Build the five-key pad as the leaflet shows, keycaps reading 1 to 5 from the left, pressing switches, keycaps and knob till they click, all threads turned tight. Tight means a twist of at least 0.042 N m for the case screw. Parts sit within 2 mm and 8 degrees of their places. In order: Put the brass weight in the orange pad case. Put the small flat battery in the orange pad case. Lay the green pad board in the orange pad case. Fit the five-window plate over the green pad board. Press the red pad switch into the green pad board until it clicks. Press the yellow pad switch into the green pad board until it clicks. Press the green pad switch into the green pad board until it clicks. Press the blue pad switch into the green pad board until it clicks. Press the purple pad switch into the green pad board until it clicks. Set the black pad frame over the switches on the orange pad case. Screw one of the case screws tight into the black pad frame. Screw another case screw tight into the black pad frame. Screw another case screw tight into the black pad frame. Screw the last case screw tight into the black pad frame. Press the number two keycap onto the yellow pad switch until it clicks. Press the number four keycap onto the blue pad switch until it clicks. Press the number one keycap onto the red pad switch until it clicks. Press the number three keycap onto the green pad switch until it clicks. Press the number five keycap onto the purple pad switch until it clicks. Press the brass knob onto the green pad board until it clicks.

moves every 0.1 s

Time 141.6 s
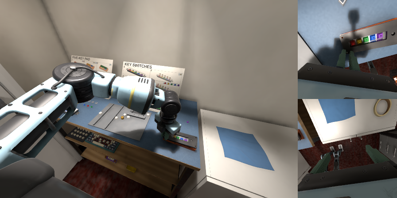C536 R614569269500600501595500467110e633517194 L521611321502600500562499421011e446536319

hold
hold
L501503500500511500500
L501503500500533500500
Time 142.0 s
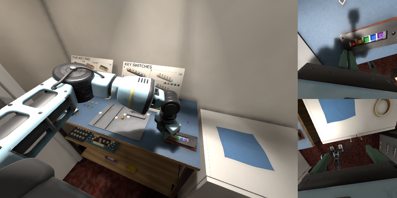C536 R614569269500600501595500467110e633517194 L520611322501600500557499418005e446536319

L501503500500549500500
L501503499500556500500e500505501
L501503499500557500500
L501503498500556500500e501503500
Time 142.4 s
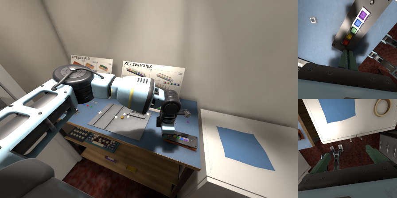C536 R614569269500600501595500467110e633517194 L520610322501600500484501401005e446537319

L500503498500557500500
L500503498500556500500
L499503498500556501500e499506501
L499503498500556501500
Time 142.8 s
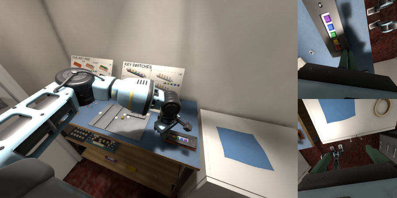C536 R614569269500600501595500467110e633517194 L521611322501600501416502446005e445539320

L499503499499556501500e501502500
L499503499499556500500
L499503500500556500500
L500503500500556500500e500503500
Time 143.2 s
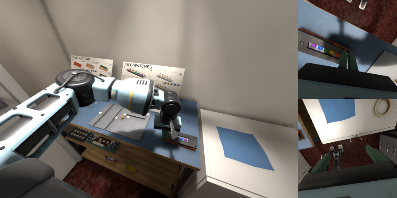C536 R614569269500600501595500467110e633517194 L521611321501600500403501525005e445541320

L500503500500546500500
L500503500500524500500
hold
L501503500500502500500
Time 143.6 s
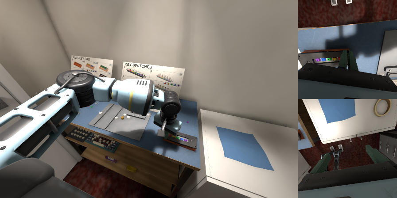C536 R614570269500600501595500467110e633517194 L521611322501600500421501562005e445541320

hold
L501503500500510500500
L501503500500528500500
L501503500500542500500
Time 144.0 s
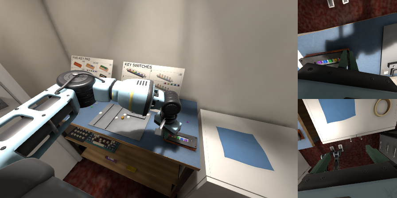C536 R614570269500600501595500467110e633517194 L521611322501600500434500575005e445542320

L501503499500546500500e500501500
L501503499500539500500
L500503498499521500500
hold
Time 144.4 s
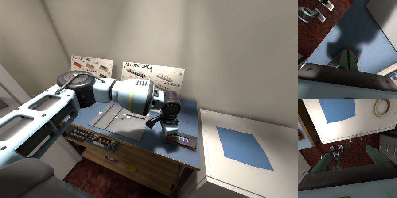C536 R614570269500600501595500467110e633517194 L521611322501600501479500598005e445542320

hold
L500502498500482500500
L500502498500462500500
L500502498499454500500e502498500
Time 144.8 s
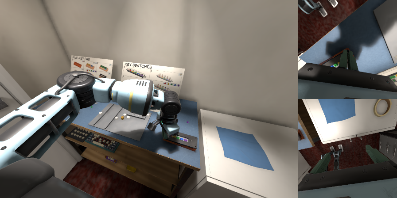C536 R614570269500600501595500467110e633517194 L521611322501600501454500589005e445542320

L500502499499454500500
L500502499499455500500
L500501499499454500500e500498500
L500501499499454500500
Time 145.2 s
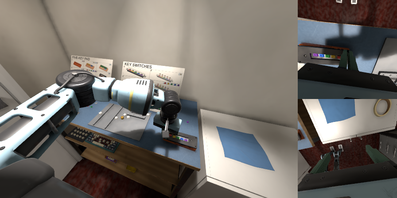C536 R614569269500600501595500467110e633517194 L521611322501600500408501538005e445540320

L500501499500454500500
L500501499500454500500e501496499
L499501499500455500500
L499501499499454500500
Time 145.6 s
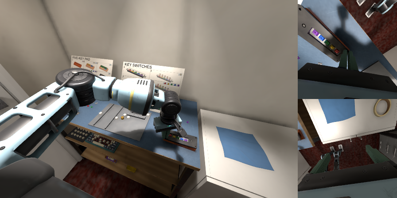C536 R614570269500600501595500467110e633517194 L521612322501600501405501470005e445540320

L499501499499458500500e501498500
L499501499500474500500
hold
hold
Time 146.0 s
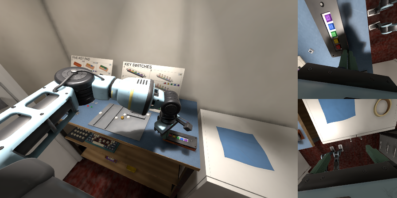C536 R614570269500600501595500467110e633517194 L521611322502600501425502434005e445539320

L499501499499500501500
hold
hold
L499501499500501500510
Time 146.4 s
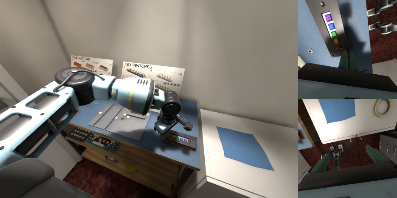C536 R614570269500600501595500467110e633517194 L521611322501600500425501434005e445539320

L499500499500501500507
L500497500
L501495501
L501493501
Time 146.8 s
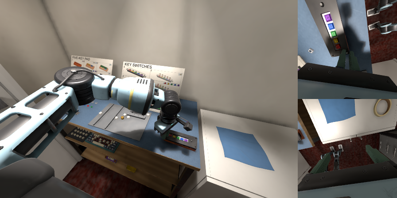C536 R614570269500600501595500467110e633517194 L521610321501600500425501434012e445538320

L500493500
hold
hold
hold
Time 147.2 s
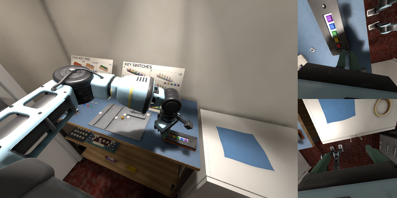C536 R614570269500600501595500467110e633517194 L521608321501600500425501434012e445537320

L500501500500519500500
L500502500500539500500
L500502500500546500500e500502500
L500502500500546500500
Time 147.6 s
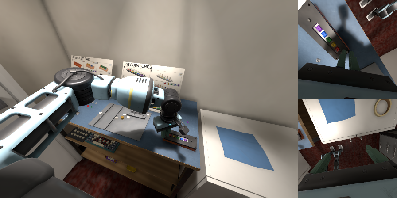C536 R614570269500600501595500467110e633517194 L521609322501600500403501475012e445539320

L501502500500547500500
L500503500500546500500
L500501501501546500500e500502501
L500502500500547500500
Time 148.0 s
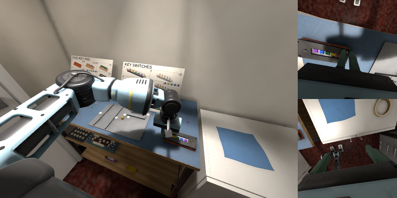C536 R614569269500600501595500467110e633517194 L521610321501600500410501545012e445540320

L500502500500546500500e500502500
L500500501501545500500
L500502500500546500500
L500503499500543500500e500502500
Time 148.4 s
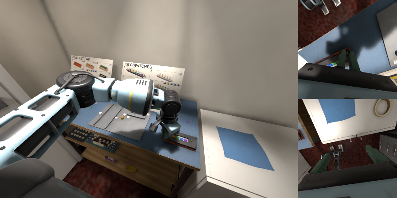C536 R614569269500600501595500467110e633517194 L521611322501600500461500592012e445542320

L500501500500526500500
L500501500500509500500
hold
hold
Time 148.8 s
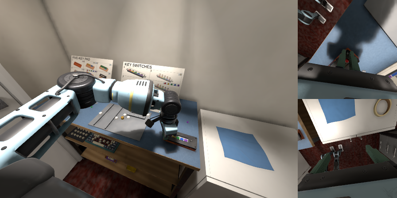C536 R614570269500600501595500467110e633517194 L521611322501600500484500599012e445542320

hold
L500500500500500500488
hold
hold
hold
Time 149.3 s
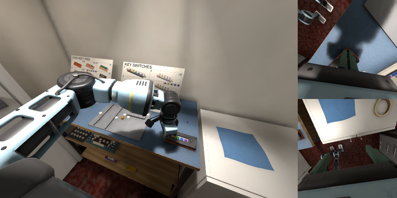C536 R614570269500600501595500467110e633517194 L521611322501600500484500599005e445542320

L500500500500488500500
L500500500500466500500
L500500500500451500500e501497500
L500500500500446500500
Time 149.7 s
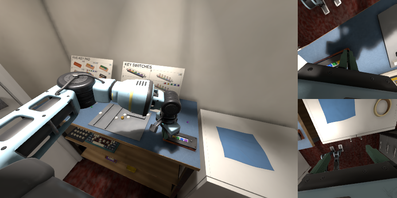C536 R614570269500600501595500467110e633517194 L521611322501600500443501582005e445542320

L500500500500445500500
L500500500500446500500e501498500
L500500500500447500500
L500500500500447500500e501497500
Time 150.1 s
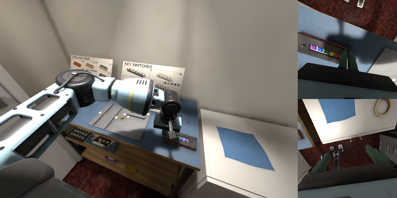C536 R614569269500600501595500467110e633517194 L521611321501600500401501513005e445541320

L500500500500446500500e501494499
L500500500500445500500
L500500501500445500500e501498500
L500501500499446500500e501497500
